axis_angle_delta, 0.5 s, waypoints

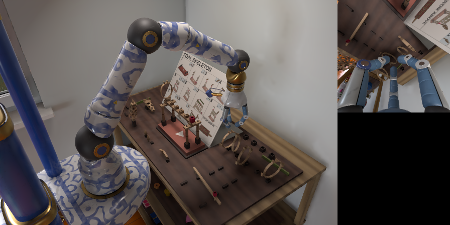R 542 -121 205, 0 1 -100, 100 4 0, 22, tips 0 -19 147, 17 9 146, -16 10 147. Base. Camera -122 -633 833, 48 66 -57, 78 -62 -6

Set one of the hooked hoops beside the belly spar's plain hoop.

position: 1.0 -6.3 -5.5; rotation: -0.21 -0.28 0.94 1.6; gripper: 2.2; thumb: 0.0 0.0 0.0; index: 0.0 0.0 0.0; middle: 0.0 0.0 0.0
base: 0.0 0.0 0.0
